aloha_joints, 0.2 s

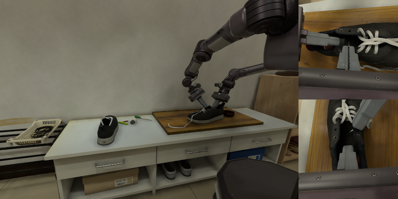R joints 61 25 -88 70 -53 9 -150, 494 9 501, -9 57 -82, 99 16 0, 0. L joints 73 4 -118 27 -70 59 115, 512 67 520, -43 -53 -73, -13 84 -53, 1. Torso joints 470. Base. Camera -331 704 808, 94 -25 -25, -25 -97 2
[1.280, 0.077, -2.068, 0.475, -1.225, 1.036, 2.007, 0.01, 1.067, 0.433, -1.533, 1.226, -0.917, 0.161, -2.612, 0.00, 0.470, 0.000, 0.000, 0.000]

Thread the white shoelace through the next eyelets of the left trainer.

[1.279, 0.077, -2.069, 0.475, -1.224, 1.038, 2.006, 0.02, 1.067, 0.432, -1.533, 1.226, -0.917, 0.161, -2.611, 0.00, 0.470, 0.000, 0.000, 0.000]
